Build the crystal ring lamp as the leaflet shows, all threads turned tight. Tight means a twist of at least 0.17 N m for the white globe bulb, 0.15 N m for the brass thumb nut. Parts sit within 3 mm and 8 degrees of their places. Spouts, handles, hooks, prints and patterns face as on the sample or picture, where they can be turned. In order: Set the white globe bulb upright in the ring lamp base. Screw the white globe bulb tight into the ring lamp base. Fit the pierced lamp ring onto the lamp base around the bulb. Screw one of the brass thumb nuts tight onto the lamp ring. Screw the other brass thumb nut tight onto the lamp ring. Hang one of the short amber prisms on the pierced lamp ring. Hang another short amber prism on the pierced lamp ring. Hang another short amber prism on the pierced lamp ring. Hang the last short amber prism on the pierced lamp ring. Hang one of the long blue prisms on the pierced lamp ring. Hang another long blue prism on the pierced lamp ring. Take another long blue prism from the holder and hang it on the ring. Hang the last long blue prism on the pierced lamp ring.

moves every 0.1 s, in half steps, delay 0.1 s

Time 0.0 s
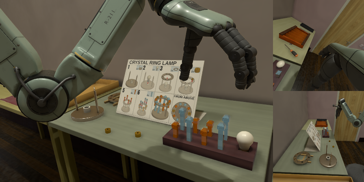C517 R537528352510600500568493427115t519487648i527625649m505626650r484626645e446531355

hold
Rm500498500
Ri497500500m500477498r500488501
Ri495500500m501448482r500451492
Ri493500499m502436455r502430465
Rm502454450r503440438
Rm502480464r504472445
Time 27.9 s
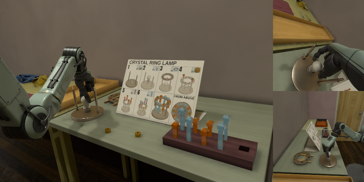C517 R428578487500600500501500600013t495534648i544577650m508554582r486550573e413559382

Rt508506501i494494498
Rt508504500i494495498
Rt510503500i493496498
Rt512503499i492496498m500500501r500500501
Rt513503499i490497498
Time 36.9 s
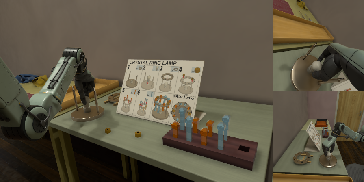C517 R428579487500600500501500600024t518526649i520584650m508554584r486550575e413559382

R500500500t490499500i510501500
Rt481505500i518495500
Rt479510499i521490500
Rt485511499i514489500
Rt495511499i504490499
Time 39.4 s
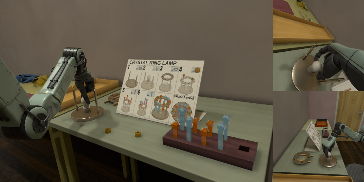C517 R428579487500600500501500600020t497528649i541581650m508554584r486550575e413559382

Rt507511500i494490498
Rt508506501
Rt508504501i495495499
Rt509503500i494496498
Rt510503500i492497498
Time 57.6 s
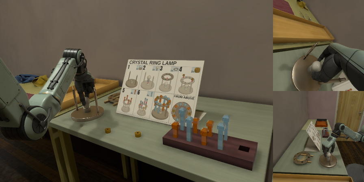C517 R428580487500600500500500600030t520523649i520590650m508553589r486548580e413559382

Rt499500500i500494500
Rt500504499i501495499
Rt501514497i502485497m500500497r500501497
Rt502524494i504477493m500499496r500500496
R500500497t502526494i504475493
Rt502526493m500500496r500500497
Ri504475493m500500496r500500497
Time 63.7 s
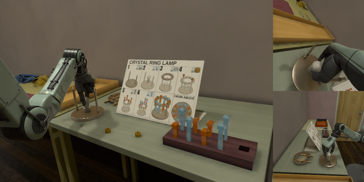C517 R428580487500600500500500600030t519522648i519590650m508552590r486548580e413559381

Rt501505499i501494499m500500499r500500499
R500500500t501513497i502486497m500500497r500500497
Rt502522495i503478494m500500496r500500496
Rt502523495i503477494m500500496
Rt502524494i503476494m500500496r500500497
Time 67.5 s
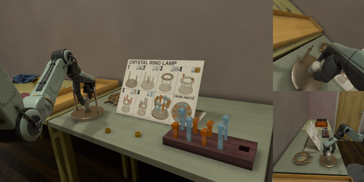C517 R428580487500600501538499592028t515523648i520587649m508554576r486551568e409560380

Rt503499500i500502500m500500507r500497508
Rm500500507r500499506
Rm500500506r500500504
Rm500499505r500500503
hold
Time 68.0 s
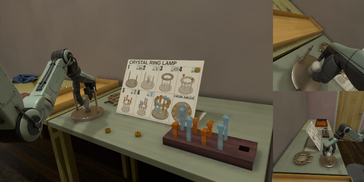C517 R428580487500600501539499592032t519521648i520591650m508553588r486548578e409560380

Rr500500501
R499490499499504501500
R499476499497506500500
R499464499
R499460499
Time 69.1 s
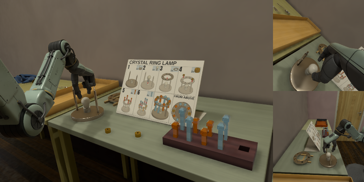C517 R428571487500600500541500591032t519521648i520591650m508552589r486548580e409558385

Rt500491502i501509502m499502516
Rt500479502i504519502m498514540
Rt501473499i507528499m498549554
Rt501476497i509524498m499564541
Rm502551518
Ri504505499m503528502
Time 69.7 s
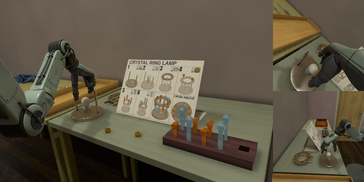C517 R428571487500600500541500591094t519494649i527620650m505594647r486548580e409558385

Rm502514500
hold
hold
hold
hold
R500480500
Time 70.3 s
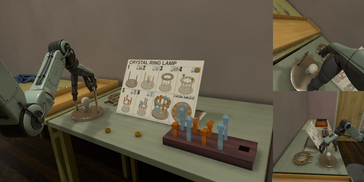C517 R428571487500600500541500591115t520487647i531625649m508626650r486548580e409558385

R503460503500502500500t500507501i500498500m500498500
R517456523500508500500t500510501i500495501m500494500
R533468543500514500500t500512501i500492500m500491500
R544502560500520500500t500511500i500491500m500490500
R551538570500524500500t500511500i500490500m500490500
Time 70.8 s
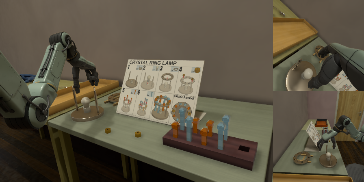C517 R431563492500600500546500589104t520497649i530619650m508620650r486548580e411554393

R555554572500524500500t499511500i500490500m500489500
R554556570501524499500t499511500i500490500m500489500
R551554567503524500500t500511500i500490500m500489500
R548550565504522499500t500511500i500490500m500489500
R544544557503520497500t500510500i500489500m500489500
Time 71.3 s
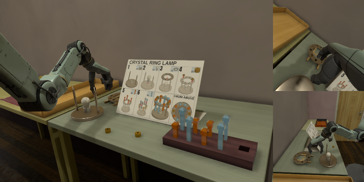C517 R446576511499600498565502576070t519514649i530603650m508603650r486548580e415545406

R537540550501518499500t500507500i500489500m500489500
R535538547503516500500t500501500i500495500m500495500
R530532540504514499500t500501500i500495500m500495500
R524526530503510497500i500499500m500499500
R511514517t501509499i500495499m500495499r500500498
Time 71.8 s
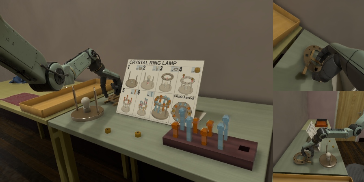C517 R456587525499600499577501564048t519523649i530590650m508590650r486548580e419532419

R503504506501502499500t500501500i500498500m500499500r501500500
Rt500505499i500496499m500497499r500500499
Rt500497501i500501501m500501501r500500501
Rt500498500
B507500500
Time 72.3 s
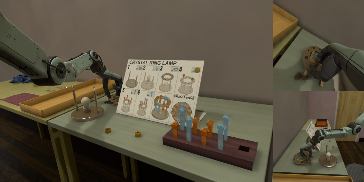C517 R458589528500600500578500562039t520528648i530586649m508586649r487548579e420529421

B520500500
B533500500
B542500500
B546500500
B544500500
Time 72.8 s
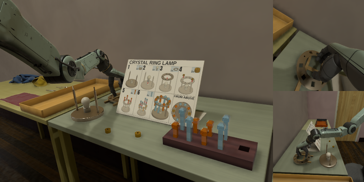C517 R466589534500600500578500562044t519525648i530588650m508588650r487548579e430530429

B536500500
B524500500
B510500500
hold
hold
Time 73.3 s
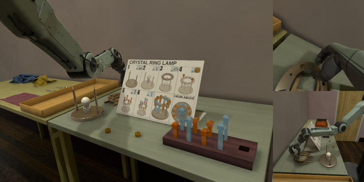C517 R482590546500600499578501562044t519525648i530588650m508588650r487548579e443529439

hold
hold
hold
hold
hold
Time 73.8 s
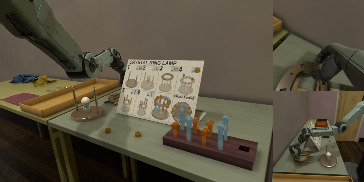C517 R482589546500600500578500562044t519525648i530588650m508588650r487548579e443529439

R500506500
R503516503
R503522503
R501520501t500501501i500497500m500498500
R500514500t500505501i500493500m500494500
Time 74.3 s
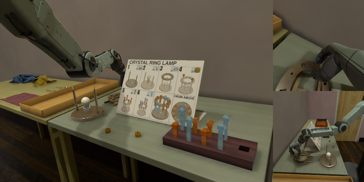C517 R482592546500600500578500562044t519525648i530588650m508588650r487548579e443529440

R500510500t500508500m500491499
R500506500t500506500i500493500m500494500
R500502500t500505500i500494500m500495500
Rt500502499i500497499m500499500
Rt501514496i499494497m500495497r500500498
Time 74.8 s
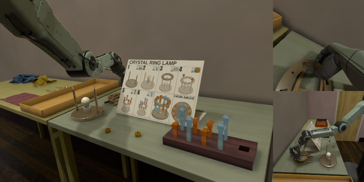C517 R482595546500600500578500562029t520531649i531579651m508579650r487548579e443528440

Rt502525492i499488496m500490495r500500496
Rt503530490i498485496m499487495
Ri498485496m499487495r500500496
Rt503529490i498484495m499486495r500500497
Rr500500497
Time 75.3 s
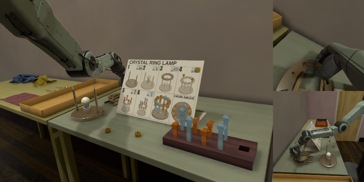C517 R482595546500600500578500562025t520534648i531578650m508578649r487548576e443528440

Rr500501497
hold
Rt503528491i498486496m500487495r500501497
Rt503527491r500501497
Rt503526492m499488496
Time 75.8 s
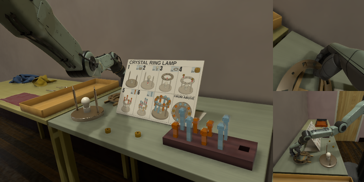C517 R482595546500600500578500562025t519534648i531578650m508578649r487549571e443528440

R500498500t503525492i498487496m499489496r500501498
Rt503523493i498488496r500502499
R500490500t503522493m500490496
R500478500
R501466499i499489497
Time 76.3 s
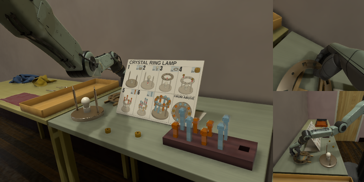C517 R482594546500600500578500562025t519534648i531578650m508578649r487552568e443528440

R501460499t503524493
R500458500t502526492i498488497m499490497
R499464499
R499476499
R500490500t503524492i499488496
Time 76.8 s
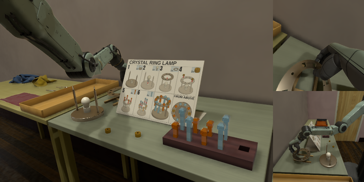C517 R482584546501600500578499562025t520533648i530577650m508578649r487552568e443529439

Rt503523493i499489497
Rm500491497
Rt502522494i498490497
hold
Rt502521494m499492497
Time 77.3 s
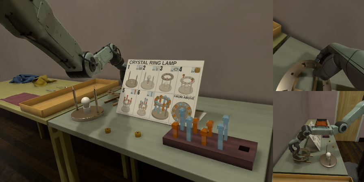C517 R482583546500600500578500562025t520533649i531577650m509578649r487552568e443529439

R500488500500500503500
R500472500
R501454499
R500440497t502523493
R499434499
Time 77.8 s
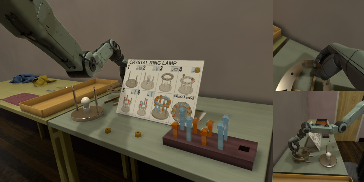C517 R482576546500600500578500562025t520533649i530577650m508577649r487552568e443529439

R500434500
R500434500
R501434499
R501442499
R500452500
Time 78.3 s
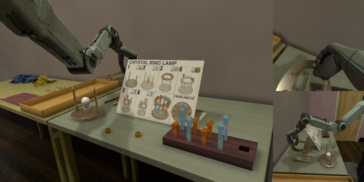C517 R482559546500600501578500562025t520533649i530577650m508577649r487552568e444526442

R500468500
hold
hold
hold
hold
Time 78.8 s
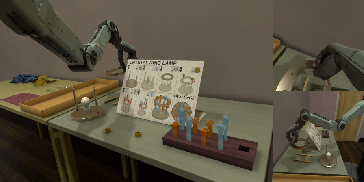C517 R482554546500600500578500562025t520533649i530577650m508577649r487552568e444523444

B498500500
B491500500
R499496499 B480500500
B470500500
B461500501
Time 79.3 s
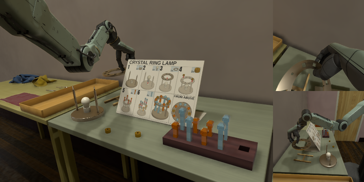C517 R478554543499600500578501562025t520533649i530577650m508577649r487552568e441523441

B454500501
B449500501
B446500500
B443500500
B443500501
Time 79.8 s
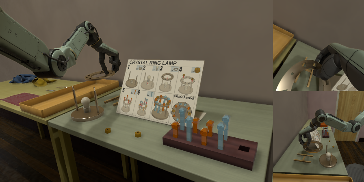C517 R455554526500600500578500562025t520533649i530577650m508577649r487552568e420523425

B445500501
B448500501
B454500501
B462500500
B470500500
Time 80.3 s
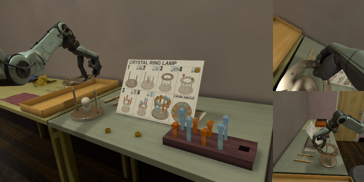C517 R431553508500600500578500562025t520533649i530577650m508577649r487552568e396523407

B480500500
B490500500
hold
hold
hold
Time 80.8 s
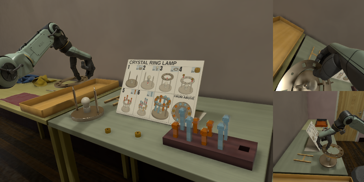C517 R425553504500600500578500562025t520533649i530577650m508577649r487552568e389523401

hold
hold
R504498499499492501500
R510498499499484501500
R514498497497476503500
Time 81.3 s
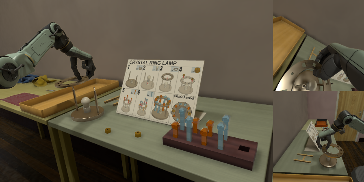C517 R426553504500600500577500564025t520533649i530577650m508577649r487552568e389523401

R516498496497468503500
R517498498497466503500
R518500496497464503500
R518504499497464503500
R517508498497468503500
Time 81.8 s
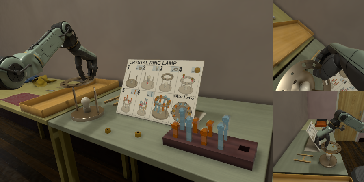C517 R431554503499600497551503586025t519533649i530577650m508577649r487552568e396524399

R511514497497476503500
R506520497497486503500
R504512499499494501500
hold
R500498500
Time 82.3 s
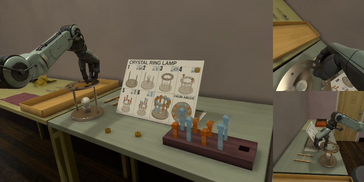C517 R433558503498600495537505593025t519533649i530577650m508577649r487552568e400523398

R499498499
hold
R500498500499500499500
hold
hold
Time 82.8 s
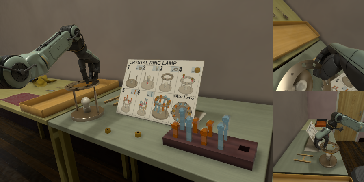C517 R433558503499600495537505593025t519533649i530577650m508577649r487552568e400523398

R501500499497500503500
R503506500494500506500t502524492i499491497m500493498
R504508502
R503508500
R499510499t502524492i499489497m500491497
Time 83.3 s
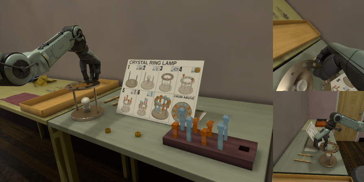C517 R434559503497600493537508593025t519533648i530578650m508578649r487552568e401522399

R499510499t502525492
R499506499i499488497m499490497
Rm499489496
R500502500
Rt502523492
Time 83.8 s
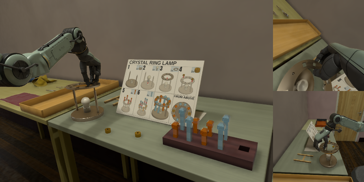C517 R434561503497600493537508593025t519534648i531578650m508579650r487552568e401522399

hold
hold
R500508500
R500516500503500500500t502518495i498491497m500491497
R500516500t501506499i499497499m500497499
R501514499t500499500i500499500m500500499
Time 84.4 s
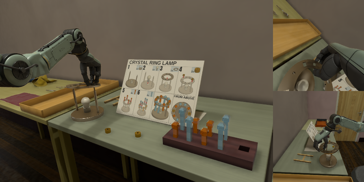C517 R434563503497600493537508593025t519535648i531578650m508579650r487552568e401523398

Rt500499500i501500500m500500499
Rt500499500
Rt500499500i500501500m500501500
Rt500498500i500503500m500503500
Rt500493500i499508499m500507500r500498503
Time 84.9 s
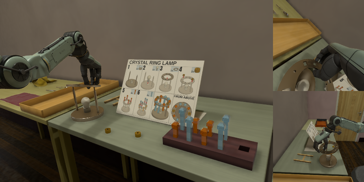C517 R434565503496600493537507593029t519532648i532580650m508581650r487552568e401523398

Rt500493500r500497507
Ri499504500r500497508
Rr500499507
Rr500500505
Rr500500503
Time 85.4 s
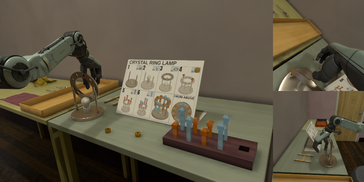C517 R434565503497600494537507593044t519525648i531588650m509588650r487549575e401523398

hold
Rr500500501
hold
Rt501500501 B505500500
B515500500
B527500500
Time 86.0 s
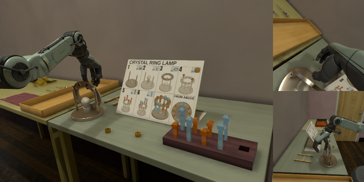C517 R434565503497600494537507593044t519524648i530587650m509588650r487549579e401523398

B538500500
B546500500
B551500500
B552500500
B549500500
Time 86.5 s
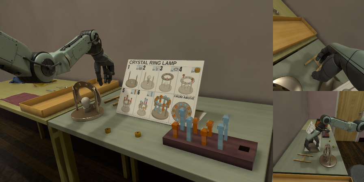C517 R449565515497600494537507593044t520525649i530587650m509588650r487549579e418524411

B543500500
B534500500
B522500500
B509500500
hold
